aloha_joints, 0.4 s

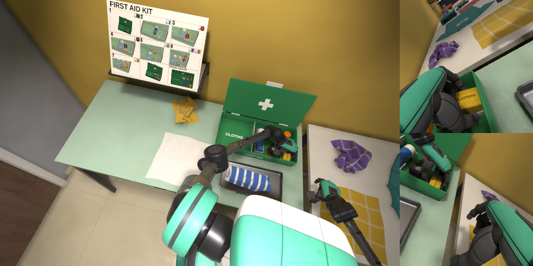R joints 40 65 -43 134 38 -74 55, 447 -189 144, 8 1 -100, 99 9 8, 54, tips 14 0 124, 15 93 126, 6 44 74, -10 40 66, -21 39 60. L joints 64 10 -60 48 90 -54 -48, 603 -48 39, -4 -21 -98, -38 91 -18, 27, tips 14 -17 124, 15 -74 125, 6 -45 62, -10 -43 56, -22 -42 51. Torso joints 270. Base. Camera -21 173 1019, 43 22 -87, 53 -85 5
[1.125, 0.169, -1.048, 0.845, 1.575, -0.938, -0.837, 0.28, 0.014, -0.017, 0.124, 0.015, -0.074, 0.125, 0.006, -0.045, 0.062, -0.010, -0.043, 0.056, -0.022, -0.042, 0.051, 0.694, 1.142, -0.758, 2.342, 0.658, -1.288, 0.961, 0.56, 0.014, 0.000, 0.124, 0.015, 0.093, 0.126, 0.006, 0.044, 0.074, -0.010, 0.040, 0.066, -0.021, 0.039, 0.060, 0.270, 0.000, 0.000, 0.000]

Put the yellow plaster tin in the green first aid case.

[1.141, 0.193, -1.050, 0.903, 1.557, -0.950, -0.774, 0.28, 0.014, -0.018, 0.124, 0.015, -0.073, 0.125, 0.006, -0.044, 0.063, -0.010, -0.043, 0.056, -0.022, -0.042, 0.051, 0.694, 1.142, -0.758, 2.342, 0.657, -1.288, 0.962, 0.55, 0.014, 0.000, 0.124, 0.015, 0.093, 0.126, 0.006, 0.044, 0.073, -0.010, 0.041, 0.066, -0.021, 0.039, 0.060, 0.270, 0.000, 0.000, 0.000]
